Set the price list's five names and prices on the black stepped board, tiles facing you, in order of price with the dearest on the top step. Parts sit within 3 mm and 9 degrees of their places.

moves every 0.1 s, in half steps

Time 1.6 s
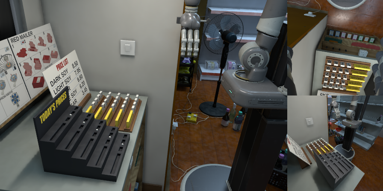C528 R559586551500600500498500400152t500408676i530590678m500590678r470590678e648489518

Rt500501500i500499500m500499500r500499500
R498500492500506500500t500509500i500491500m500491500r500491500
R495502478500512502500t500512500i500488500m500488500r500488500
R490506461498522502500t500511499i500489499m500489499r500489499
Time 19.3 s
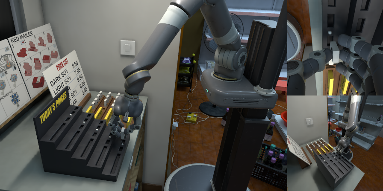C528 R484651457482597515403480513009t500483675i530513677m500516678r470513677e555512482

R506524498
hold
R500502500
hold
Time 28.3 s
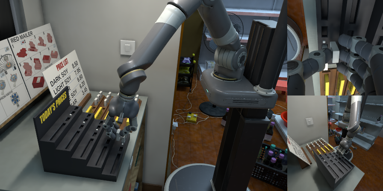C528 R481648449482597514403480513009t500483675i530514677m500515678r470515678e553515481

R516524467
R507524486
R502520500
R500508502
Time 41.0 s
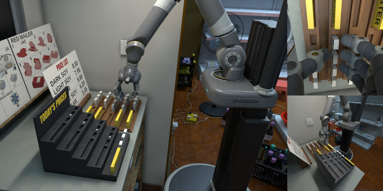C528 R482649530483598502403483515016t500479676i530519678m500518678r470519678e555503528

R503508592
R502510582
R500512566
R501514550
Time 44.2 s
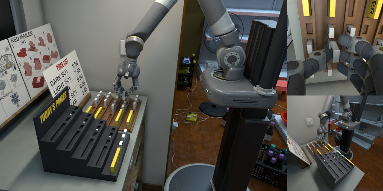C528 R480643530482598505403482514009t500483676i530514677m500516678r470515678e558502530

R487482401504500500500
R485488397506500500500
R488492393506500500500
R488494393506500500500
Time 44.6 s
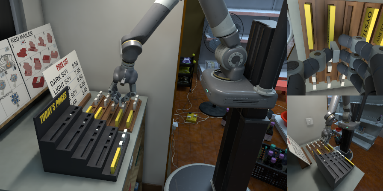C528 R477640507482598510403481513009t500483676i530514677m500516678r470515678e557502517

R486496393504500500500
R486500395504500500500
R487504401504500500500
R489506407504500500500
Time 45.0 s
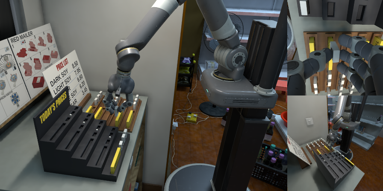C528 R474641484483598513403481513009t500483676i530514677m500516678r470515678e554505505

R490508415e480522461
R492510427502500502500e482522467
R493514444
R494518464
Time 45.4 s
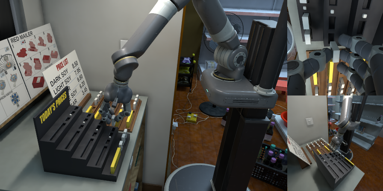C528 R473644469482597515403480513009t500483676i530514677m500516678r470515678e550510496

R499522486
R500518500
hold
hold
hold
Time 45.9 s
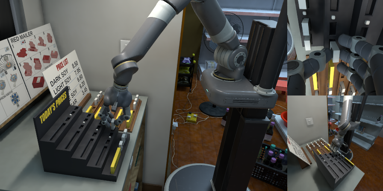C528 R473646469482597515403480513009t500483676i530514677m500516678r470515678e548512495

R500508500
R500514500
R500512498
R500508498498498500500
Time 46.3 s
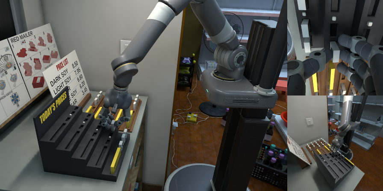C528 R473648469482597515403480513009t500483676i530514677m500516678r470515678e547513494

R500512506486498501500
R501518514476500503500
R499510514
R500502504494500502500
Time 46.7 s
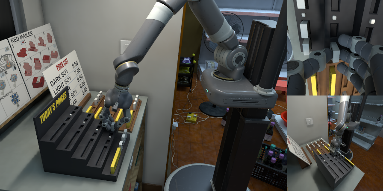C528 R472651470481598504403480515009t500483676i530514677m500516678r470515678e546512500

R500502496498500500500
R500500500
Rt500501500
Rm500499500
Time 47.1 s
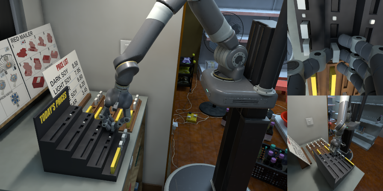C528 R473651470481598503403480515009t500484676i530514677m500516678r470515678e546512501

Rt500499500i500501500m500501500r500501500
Rt500498500i500503500m500502500r500503500
Rt500497500m500503500
Ri500503500r500502500
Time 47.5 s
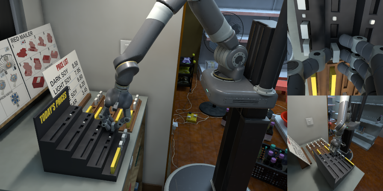C528 R473652470481598503403480515013t500482676i530516677m500518678r470517678e546512501

Rt500497500m500501500
Ri500502500r500501500
R500498500
R500490500
R502480504
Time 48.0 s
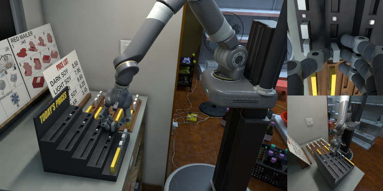C528 R473651470481598503403480515017t500479676i530518678m500519678r470518678e546512501

R507476524
R513478549
R520482571
R526488583
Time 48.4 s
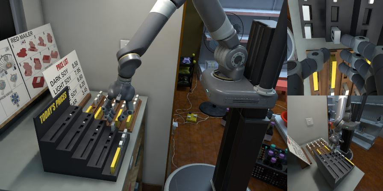C528 R475646477480598503403480515017t500479676i530519678m500519678r470519678e551507507

R531494594500500498500
R533500600
R535504604500500498500
R535506604
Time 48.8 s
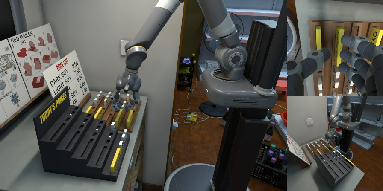C528 R482646501481598503403481515017t500479676i530519678m500519678r470519678e557502517

R535510602500500498500
R535514600500502496500
R533516596
R529516588
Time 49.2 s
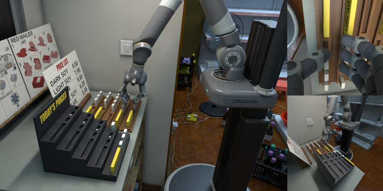C528 R490649524483598502403483515017t500479676i530519678m500519678r470519678e560500528

R524518571
R519520555
R510522531
R504520508
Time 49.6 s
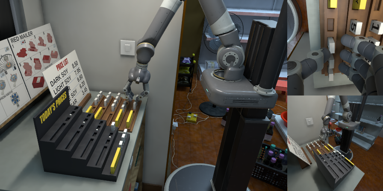C528 R494653536483598502403483515017t500479676i530519678m500519678r470519678e559501534

R502512500
hold
hold
hold
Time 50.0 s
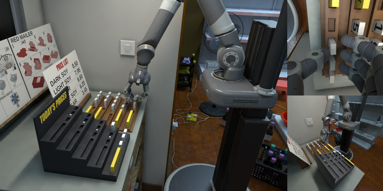C528 R495654536483599503403483515017t500479676i530519678m500519678r470519678e558502534

R498516500500498500500
R498532500500496500500
R500534500
R500524500
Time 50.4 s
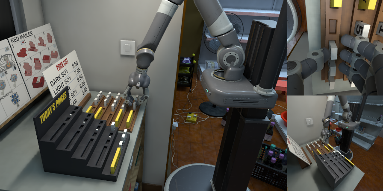C528 R494660536483599502402483514017t500479676i530519678m500519678r470519678e554505534

hold
R500502500
R500500500
hold
Rt500504500i500497501m500495500r500497501
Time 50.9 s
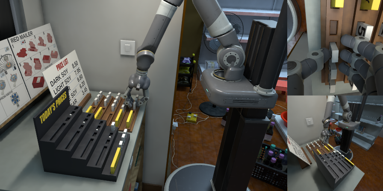C528 R494661536483599502402483514017t500479676i530519678m500519678r470519678e552506534

Rt500505500i500496501r500496501
Ri500496500r500496500
Rt500503499i500498499m500498499r500498499
hold
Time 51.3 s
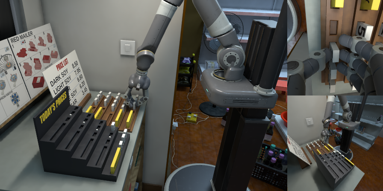C528 R494661536483599502402483514010t500483676i530515678m500516678r470515678e552506534

R500494500t500503499i500499500m500497499r500499500
R500484500r500499500
R500472500
R500464496
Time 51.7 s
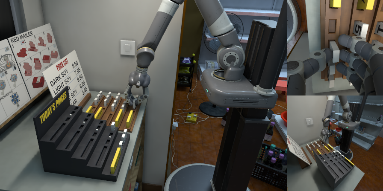C528 R494657536483598502402483514009t500483676i530514678m500516678r470514678e555504534

R495462480m500496499
R488460459
R481460439502500500500
R478462423504500500500
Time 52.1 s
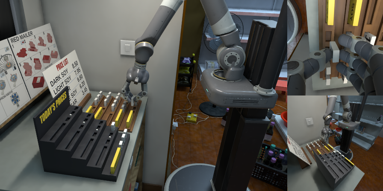C528 R491648525482598503403482513009t500483676i530514678m500515678r470514678e561500529

R475464413e506494458
R473466406504502500500e500498460
R471468404506502500500e496502454
R469472398e493508452
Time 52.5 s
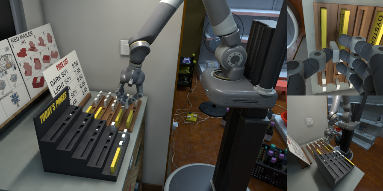C528 R485640504483598507403482514009t500483676i530514678m500515678r470514678e561499519

R469476398504502500500e486512453
R469478398506502500500
R471484398
R471488400504500500500
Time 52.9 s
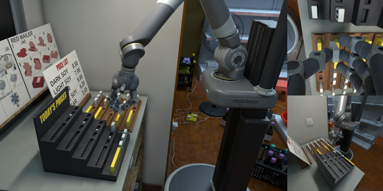C528 R479636482483598511403481514009t500483676i530514678m500515678r470514678e558502508

R471494408506500500500
R473502414504502502500
R478512427502502502500
R481522441502500502500
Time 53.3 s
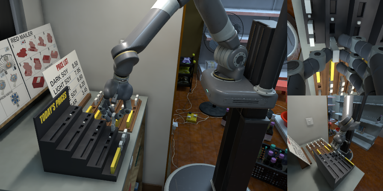C528 R473637464482597514403480515009t500483676i530514678m500515678r470514678e552509498

R484534461
R489540477500500500500
R497536490500500500500
R498526498
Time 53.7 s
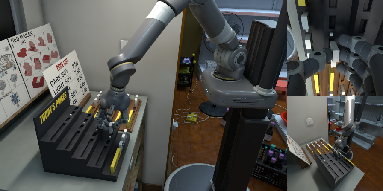C528 R471645459483597515403480515009t500483676i530514678m500515678r470514678e546515492

R500512502
R502502502
hold
R500500500
